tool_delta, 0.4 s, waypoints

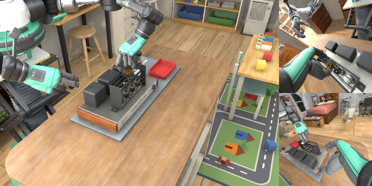R -253 477 705, 23 71 67, 94 0 -33, 69, tips 15 5 124, 24 89 126, 6 89 125, -10 40 66, -22 39 59. L -48 533 881, 0 100 0, 84 0 54, 34, tips 15 -22 124, 24 -71 126, 6 -72 125, -10 -40 66, -21 -39 60. Base. Camera 738, 0 60 80, 100 0 0

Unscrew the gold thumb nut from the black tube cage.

R500500500t500500500i500500500m500500500r500500501l500500500 L499499514500500502499t500500500r500500500l499500500 B500500500
